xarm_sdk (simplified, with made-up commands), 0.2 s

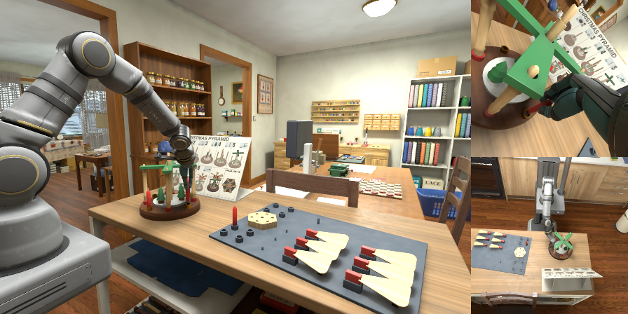R 548 42 949, 2 1 -100, 87 48 3, 6, tips 13 27 104, 21 45 105, 5 47 105. Base. Camera -78 -561 1190, 84 53 -16, 53 -85 0
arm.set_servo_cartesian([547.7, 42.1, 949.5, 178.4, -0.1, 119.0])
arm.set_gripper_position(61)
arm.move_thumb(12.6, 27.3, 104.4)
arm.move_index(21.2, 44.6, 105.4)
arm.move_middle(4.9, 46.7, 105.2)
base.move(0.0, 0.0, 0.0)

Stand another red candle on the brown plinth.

arm.set_servo_cartesian([547.6, 41.2, 948.6, 178.4, 0.0, 119.0])
arm.set_gripper_position(0)
arm.move_thumb(13.8, 37.3, 101.4)
arm.move_index(18.6, 39.5, 103.9)
arm.move_middle(4.7, 43.1, 103.8)
